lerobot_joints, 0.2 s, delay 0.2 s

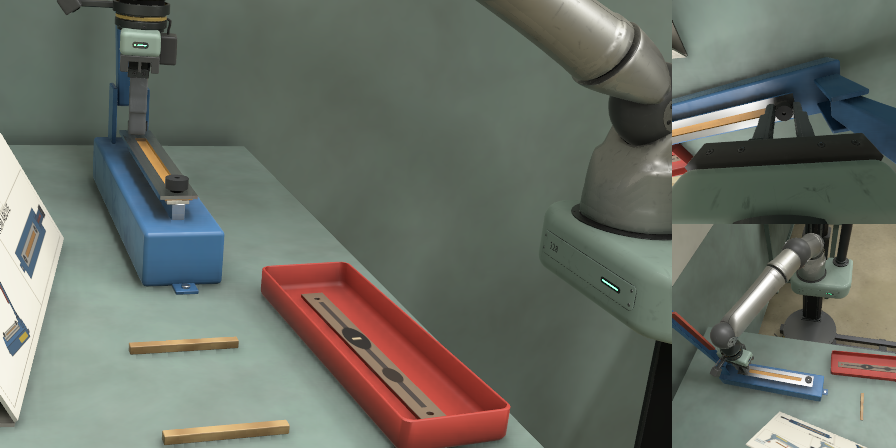R joints -1 54 -35 56 28 77 161, 692 -165 103, 0 0 -100, -16 -99 0, 26. Torso joints 445. Camera 916 1164 422, -34 -89 -31, -94 33 9
{"j1.pos": -1.3, "j2.pos": 53.9, "j3.pos": -34.8, "j4.pos": 56.2, "j5.pos": 28.5, "j6.pos": 77.1, "j7.pos": 161.3, "grip.pos": 23, "t1.pos": 445.2}

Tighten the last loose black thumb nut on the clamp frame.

{"j1.pos": -1.2, "j2.pos": 53.7, "j3.pos": -34.5, "j4.pos": 56.4, "j5.pos": 28.1, "j6.pos": 76.9, "j7.pos": 159.6, "grip.pos": 35, "t1.pos": 445.2}
